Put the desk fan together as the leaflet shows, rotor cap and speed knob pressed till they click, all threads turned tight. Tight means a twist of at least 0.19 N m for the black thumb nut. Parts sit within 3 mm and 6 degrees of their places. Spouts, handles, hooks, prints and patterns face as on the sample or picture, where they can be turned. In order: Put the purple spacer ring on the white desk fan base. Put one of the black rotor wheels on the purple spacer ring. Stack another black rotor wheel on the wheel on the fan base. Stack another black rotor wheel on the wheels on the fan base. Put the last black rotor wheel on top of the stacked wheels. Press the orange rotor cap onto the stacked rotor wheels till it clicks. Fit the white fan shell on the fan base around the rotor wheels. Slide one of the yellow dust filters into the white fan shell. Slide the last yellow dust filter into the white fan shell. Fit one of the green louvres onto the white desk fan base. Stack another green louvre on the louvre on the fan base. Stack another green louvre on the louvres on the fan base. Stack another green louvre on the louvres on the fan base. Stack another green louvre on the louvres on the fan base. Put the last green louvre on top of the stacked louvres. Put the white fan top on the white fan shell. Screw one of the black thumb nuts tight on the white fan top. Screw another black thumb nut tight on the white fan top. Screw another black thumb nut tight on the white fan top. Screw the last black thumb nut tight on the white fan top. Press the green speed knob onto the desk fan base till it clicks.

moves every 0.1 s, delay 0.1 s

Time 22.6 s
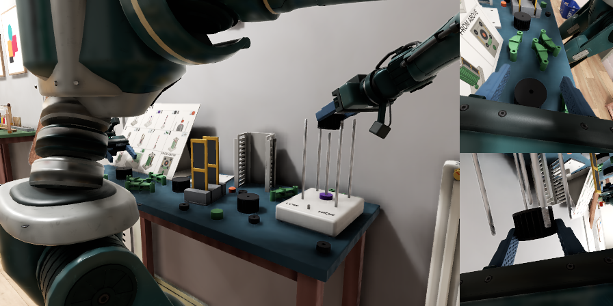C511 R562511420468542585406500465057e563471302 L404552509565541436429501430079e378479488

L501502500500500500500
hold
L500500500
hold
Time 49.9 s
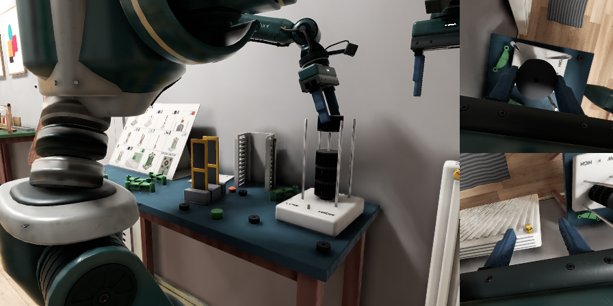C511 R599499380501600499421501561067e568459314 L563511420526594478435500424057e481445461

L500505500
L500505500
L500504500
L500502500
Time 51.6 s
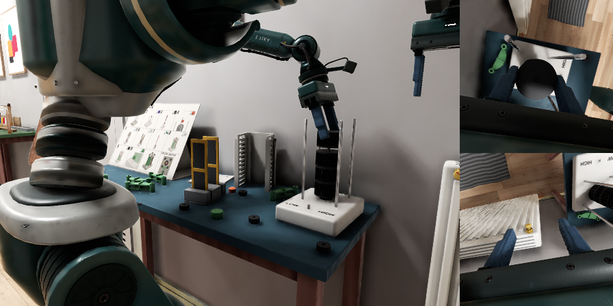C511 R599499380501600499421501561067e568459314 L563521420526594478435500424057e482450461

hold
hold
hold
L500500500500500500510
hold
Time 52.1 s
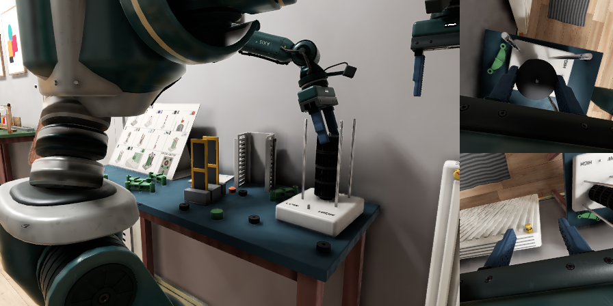C511 R599499380501600499421501561067e568459314 L563523420526594478435500424057e482451461

hold
hold
hold
hold
R499487500500500500467 L500487500
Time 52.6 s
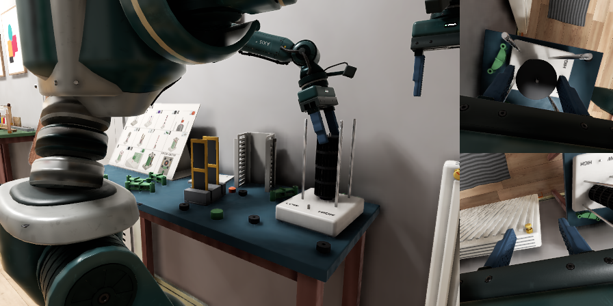C511 R599499380501600499421501561067e568459314 L563523420526594478435500424067e482451461

R497472502 L499472501
R490458509 L495457504501500500500
R482453517e502476517 L489451509
R471464527e500470518 L476458522502500502500
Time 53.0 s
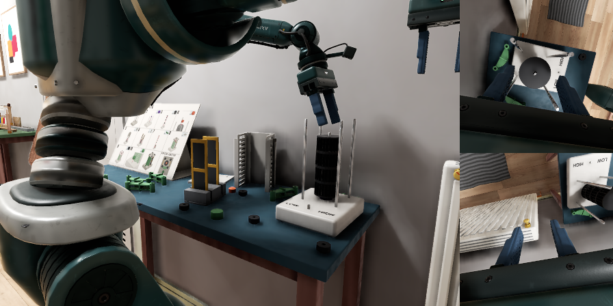C511 R596486382500600499421501561039e568456316 L562509421526594478435501424067e480445462

R461481535e501478521 L463470534503500503500
R456502540e503491524 L455479540503500504500
R456516541e504498526 L453483542504500505500
R459525538e504502526 L454486542504500506500
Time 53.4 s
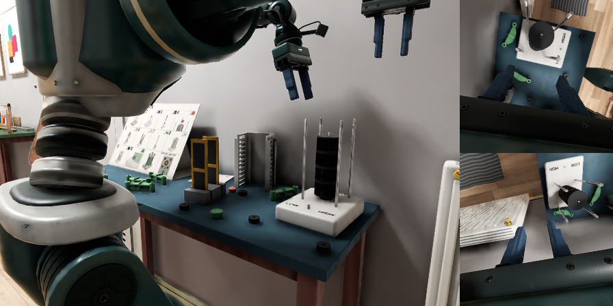C511 R580480397501600499421502561034e569447326 L546497435522596482435501424067e467434472

R459529537e504504529 L453486543505500506500
R461532536e503505531 L453488543505500506500
R461534535 L452488543505500507500
R463535534 L452489543505500507500e458492514
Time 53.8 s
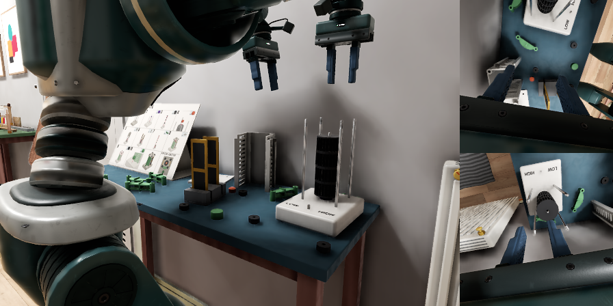C511 R562493413501600499421502561034e570448338 L525491453515598489435501424067e449428482

R463537534 L453489543505500506500e457493512
R463538534 L452489543505500506500
R463538533e494518541 L452489543505500506500
R465538532e492524540 L453490543504500505500
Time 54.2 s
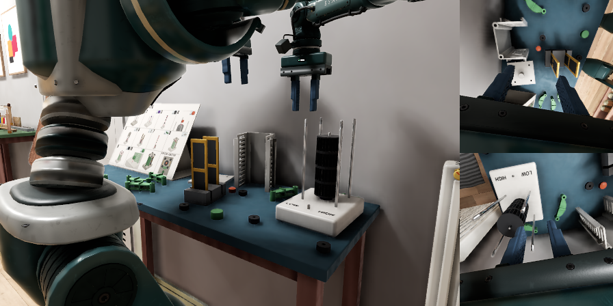C511 R546509428501600499421502561034e569453355 L504486471507600495435501424067e430426488

R465539533e488521541 L456490541504500504500
R464539533e484519542 L465493532503500504500
R464539532 L477496520
R465540532 L490498510
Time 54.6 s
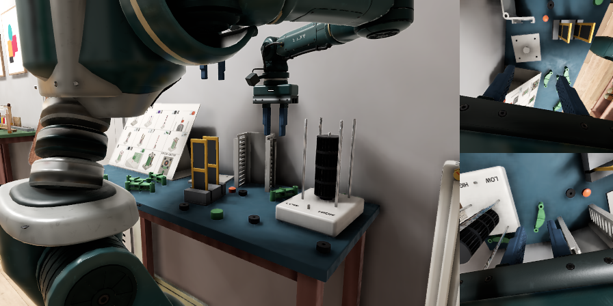C511 R531526442501600499421502561034e564462373 L487482485501600500435501424067e413428491

R466541532
R466541532
R467542531
R469543529
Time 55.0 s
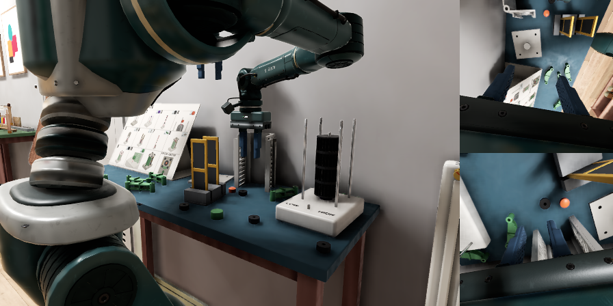C511 R516544455501600499421502561034e553472390 L486482487501600500435500424067e411429491

R471543527
R480535519
R490523510
R498512504
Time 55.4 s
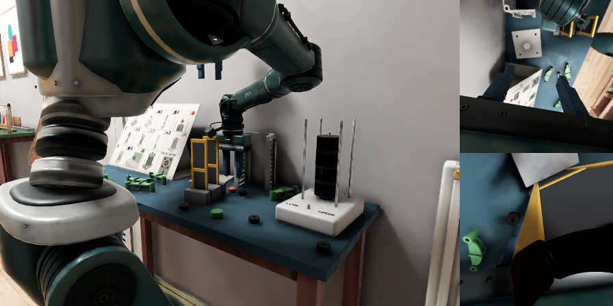C511 R505560465502600499421502561034e538483401 L486482487501600500435500424067e411429491

hold
hold
hold
hold
R500510500500500501500
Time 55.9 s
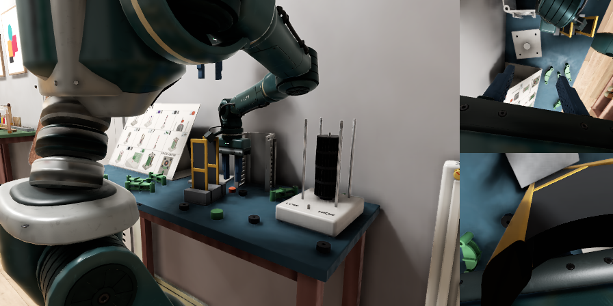C511 R505562465502600500420502561034e536484401 L486482487501600500435500424067e411429491

R500520499
R500522499
R501517500
R501509500
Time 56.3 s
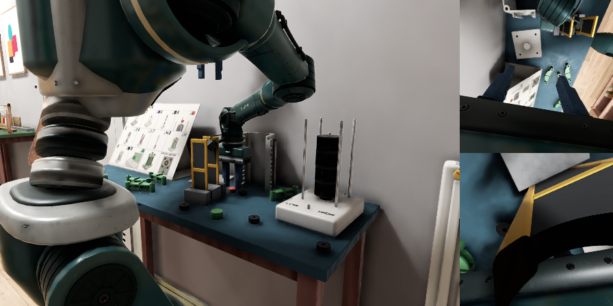C511 R504569465501600499420501561034e535488401 L486482487501600500435500424067e411429491

hold
hold
R499500500500500500466
hold
R500500500
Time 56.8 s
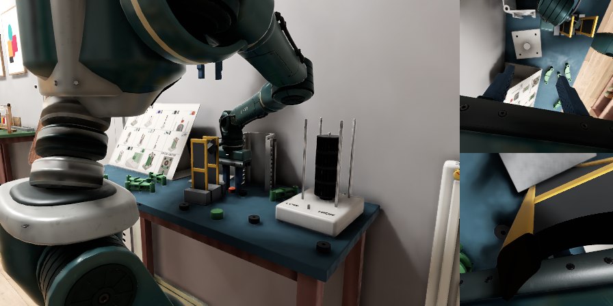C511 R505570465501600500420501560030e534489401 L486482487501600500435500424067e411429491

hold
hold
hold
R502487499
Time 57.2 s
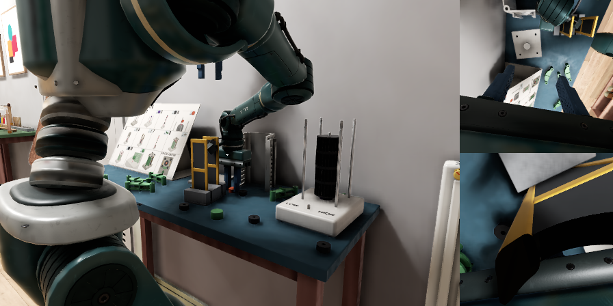C511 R505570465501600500420501560022e534489401 L486482487501600500435500424067e411429491

R505473496
R515461488
R524455480
R531453475500501501500
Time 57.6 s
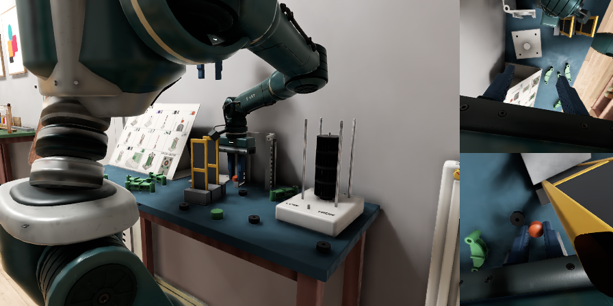C511 R509558462501600500420501561022e540484399 L486482487501600500435500424067e411429491

R534455472500502500500
R536456471499504500500
R537457471499506500500
R537458470499508500500
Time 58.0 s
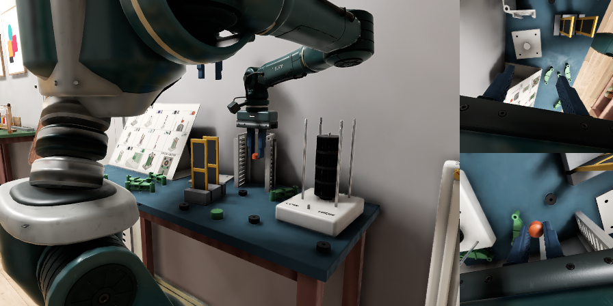C511 R523539450501600500423500564022e556472386 L486482487501600500435500424067e411429491

R537459469499509500500
R538460469499509500500
R539462468499509500500
R541464468500509500500
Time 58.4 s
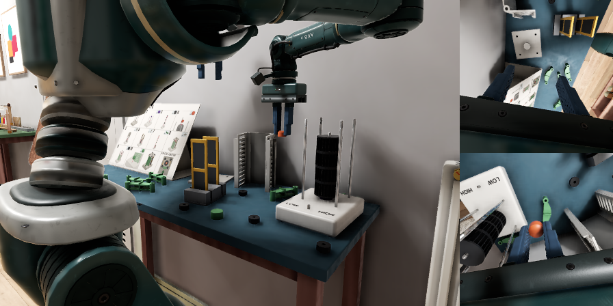C511 R540521437501600500432500574022e566462370 L486482487501600500435500424067e411429491

R541469467500509500500e510483458
R542483465499508500500
R539499467499507500500
R527512479
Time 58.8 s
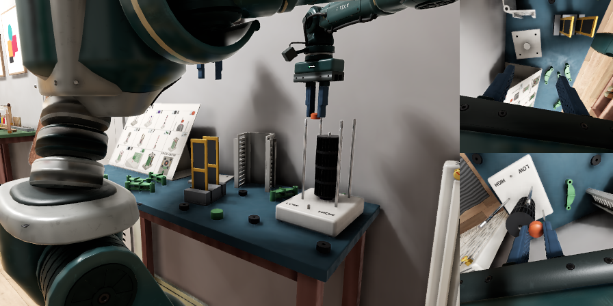C511 R557511423500600500442501582022e571456351 L486482487501600500435500424067e411429491

R512517492500502500500
R503513499
hold
hold
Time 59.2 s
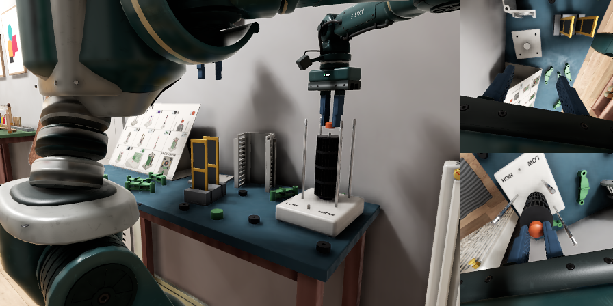C511 R563516419500600499445501583022e572459345 L486482487501600500435500424067e411429491

R499500500
hold
R500502500
R500505501499500500500
R500505501
R500505500
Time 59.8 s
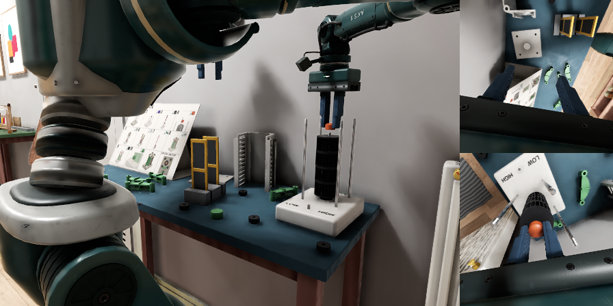C511 R562517419500600499445501583022e572460345 L486482487501600500435500424067e411429491

R500505500
R500505500
R500504500
hold
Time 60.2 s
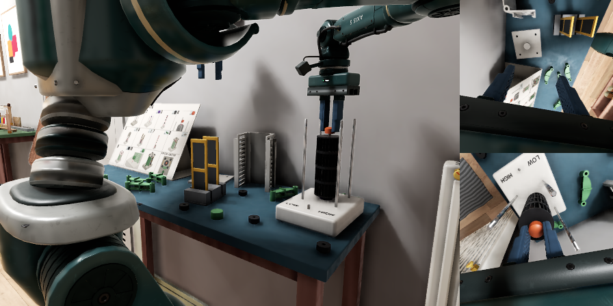C511 R562519419500600499445501583022e572461345 L486482487501600500435500424067e411429491

hold
hold
R500501500
R500504500
R500506500
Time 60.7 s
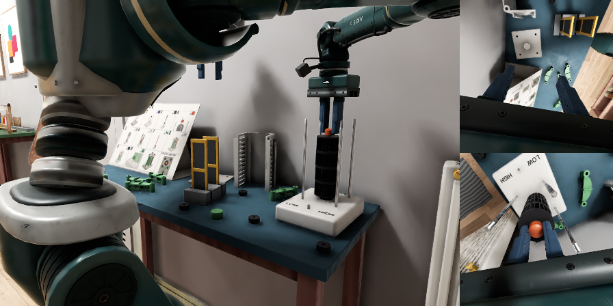C511 R562520419500600499445501583022e572461345 L486482487501600500435500424067e411429491

R500507500
R500510500
R500512500
R499514500
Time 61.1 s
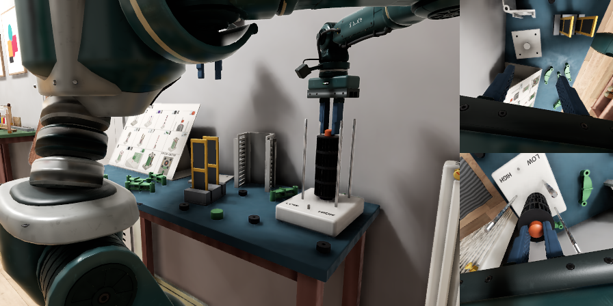C511 R562521419501600499445501583022e572461345 L486481487501600500435501424067e411429491

R499516500
R499519500
R499521499
hold
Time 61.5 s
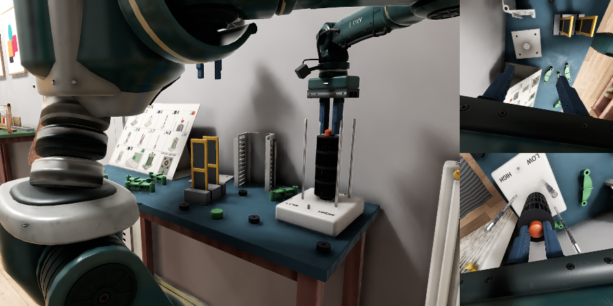C511 R562521419501600499445501583022e572461345 L485481486501600500435501424067e411429491

R502502501500500500500
R501502500499500501500
hold
hold
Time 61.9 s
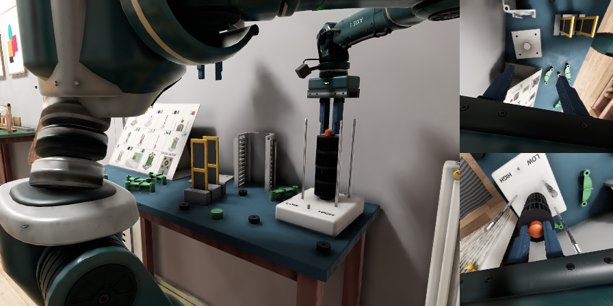C511 R562521419501600499445501583022e572461345 L486482487501600500435500424067e411429491

hold
hold
R500501500
R500500500
hold
L500501500
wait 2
R500500500499500500510
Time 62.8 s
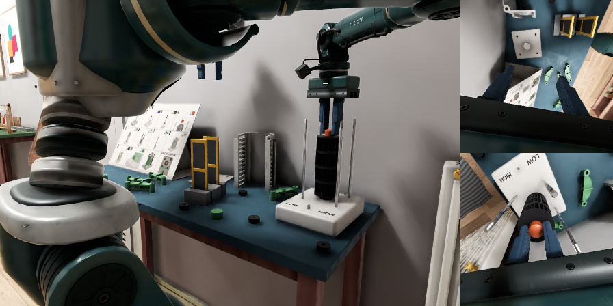C511 R562521419501600499445501583022e572461345 L486482487501600500435500424067e411429491

hold
hold
hold
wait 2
R500487500500500500540 L490502496500498500500
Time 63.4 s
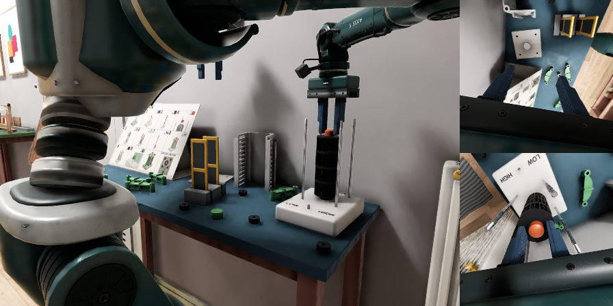C511 R562520419501600498445502583032e572461346 L486482487501600500435500424067e411429491

R499474501501498500540 L479504491500495500500
R495464507501489500540 L467507486500490500500
R490464514500478500540 L459510482500487500500
R486475522499468500540 L457517482500485500500e460516497
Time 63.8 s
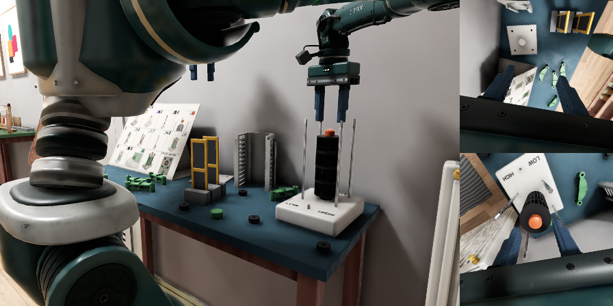C511 R562511420501600499439501579054e571458346 L478484483501600500441500420067e403431491

R483488527500462500540 L461522483499486500500e464519497
R483497527500460500538 L475521488499490500500e477517499
R484500526500459500500 L487517494500494501500e489510500
R485502524500459500500 L496510498500498501500
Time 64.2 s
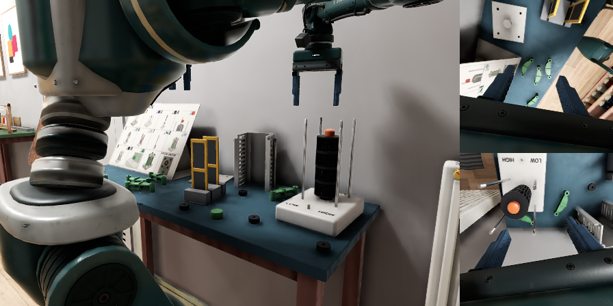C511 R555504430501600499408501538090e569455358 L463492476501600500457500410067e388438490

R486502523501459500500
R486502521501459500500 L500500500
R486503521500458500500
R487503521500458500500
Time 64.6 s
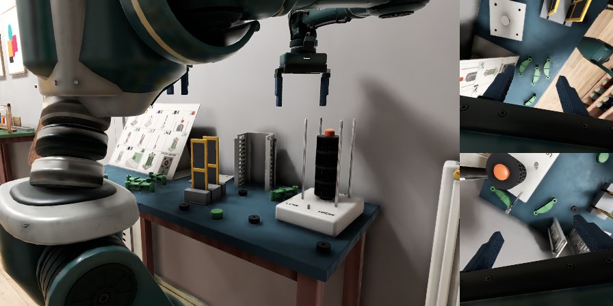C511 R549505440501600500402501479110e566456368 L462494476501600500459500409067e388439490

R487503521501459500500
R487503520501459500500
R487503520500458500500
R487504520500459500500
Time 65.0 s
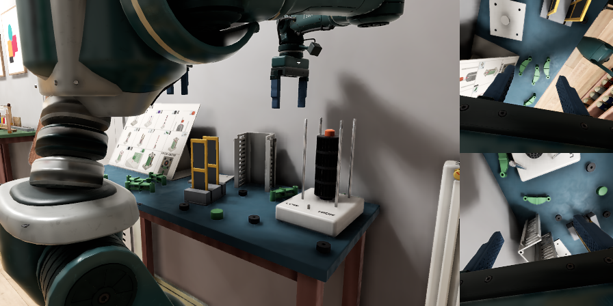C511 R543506449501600500433500426110e561457377 L462494476500600500459500409067e388439490

R487504520500458500500
R487505520501458500500
R486505521501458500500
R485506522500458499500
